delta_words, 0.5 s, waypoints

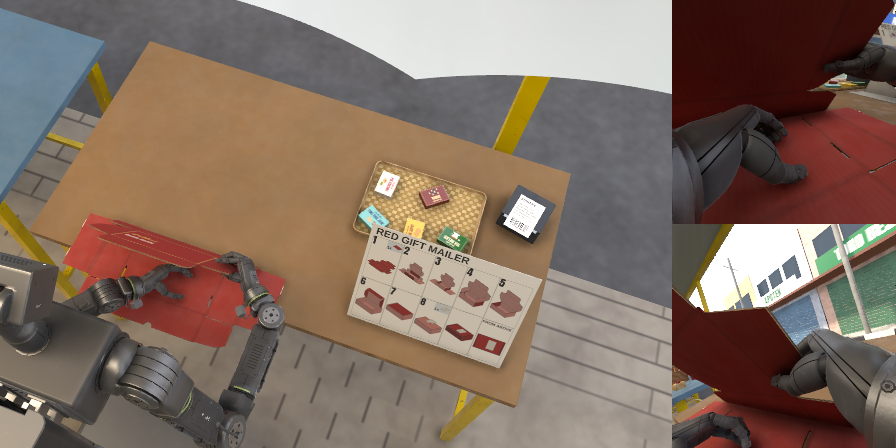R -230 1612 704, -88 27 40, 25 -45 86, 0, tips 13 32 104, 19 42 106, 4 44 105, -11 47 102, -23 43 91. L -338 1715 680, 72 68 -10, -35 25 -90, 47, tips 17 -11 105, 17 -70 105, 4 -71 105, -9 -72 102, -22 -73 91. Base. Camera 2533, 4 89 45, 100 -4 0

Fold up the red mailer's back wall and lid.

R right 16 up 14 away 44 tipnear 19 ccw 1 tipleft 10t500503499i499498499m500499500r500500500l500500501 L down 5 away 1 tipaway 0 open 2t496501499i500500500m500501500r498502500l499501500 B500500500
